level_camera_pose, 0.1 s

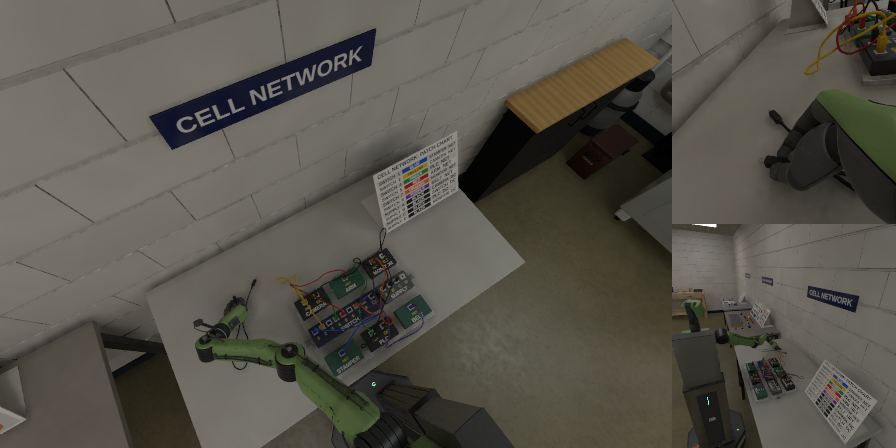R -363 1246 246, -30 72 62, 90 0 44, 0, tips 16 37 124, 16 60 125, 7 44 66, -10 41 58. Base. Camera 2116, 2 91 42, 100 -2 0
R409812311470572562590500544000t500500500i500500500m500500500r500500500 B500500500

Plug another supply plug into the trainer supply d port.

R409807312470572562590500544000t500506498i501494498
